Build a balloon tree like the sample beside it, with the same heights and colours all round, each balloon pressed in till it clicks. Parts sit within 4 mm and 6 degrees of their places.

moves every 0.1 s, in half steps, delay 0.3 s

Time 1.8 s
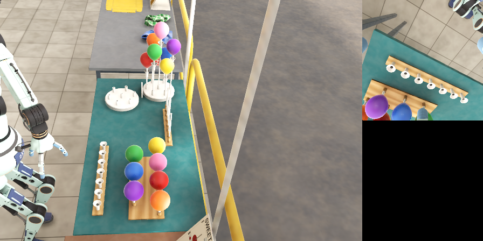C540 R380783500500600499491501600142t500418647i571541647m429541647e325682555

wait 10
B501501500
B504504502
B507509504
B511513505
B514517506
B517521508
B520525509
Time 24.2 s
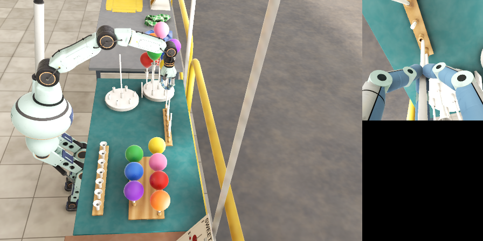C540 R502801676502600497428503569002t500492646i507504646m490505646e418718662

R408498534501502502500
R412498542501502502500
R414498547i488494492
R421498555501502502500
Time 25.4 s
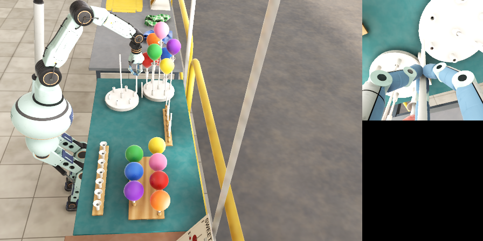C540 R453800709501600500429501571002t500492646i507505646m490506646e388693670

R498500504
hold
hold
R504508505
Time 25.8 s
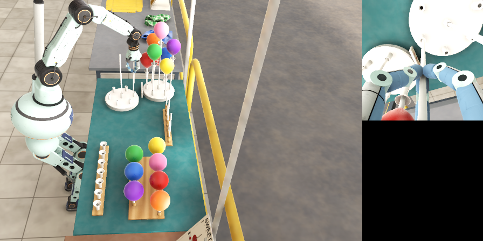C540 R450800713501600500429501571002t500492646i507505646m490506646e388693672

R507516508
R504516505
R501514502
R500512500
R500512500
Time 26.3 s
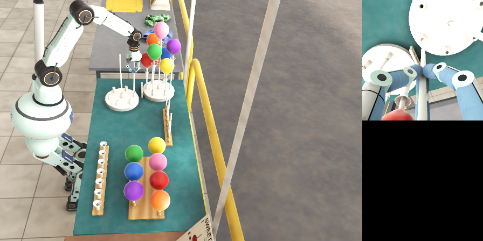C540 R451802714501600500429501571002t500492646i507505646m490506646e389694673

hold
hold
hold
R497512497503500497500
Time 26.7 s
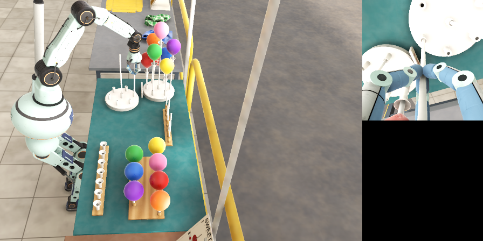C540 R451805714501600500429501571002t500492646i507505646m490506646e390695674

R496526495
R497532497i488493493m514493492
R499532498502500499500
R500520500
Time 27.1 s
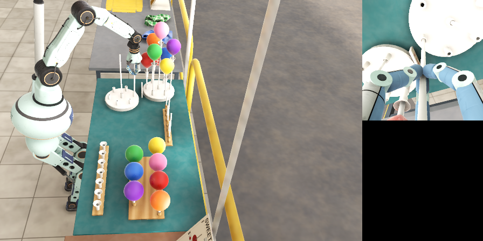C540 R451807714502600501429500571002t500492646i507505646m490506646e391695673

R500506500
hold
hold
Rt500507496i491495495m510494494
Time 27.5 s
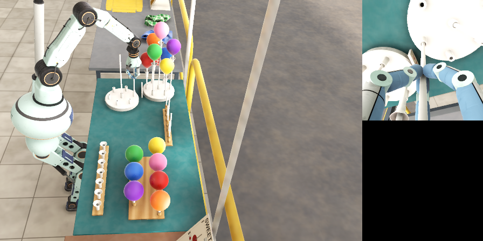C540 R450812714502600502429500571003t500492646i508504646m491506646e392696674

Rt500502499i497498498m504498498
Rt500499500i501501500m499501500
Rt500497500i503502500m497502500
Rt500495500i504502500m496503500
Rt500489500i509505500m491505500
Rt500491500i507504500m495503500
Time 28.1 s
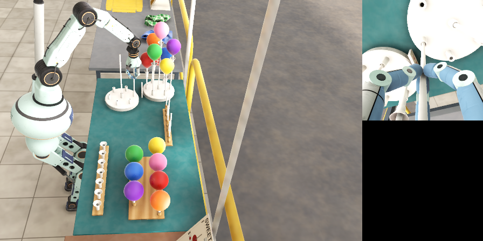C540 R450812714502600502429500571007t500490646i509506647m489507646e392696674

hold
hold
hold
hold
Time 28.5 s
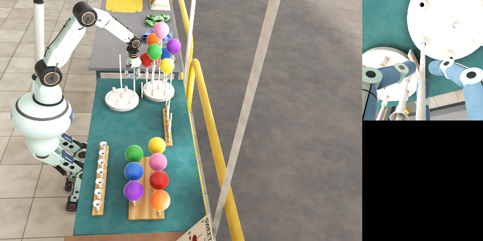C540 R450812714502600502429500571023t500480646i517510646m483510646e392696674

hold
hold
R500482500
R500460500
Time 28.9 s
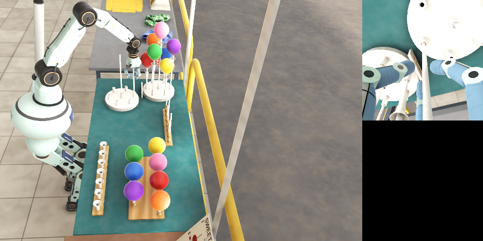C540 R450812714502600502429500571024t500480646i517510646m483510646e392696674

R500444500
R500436500
R500436500
R502436496
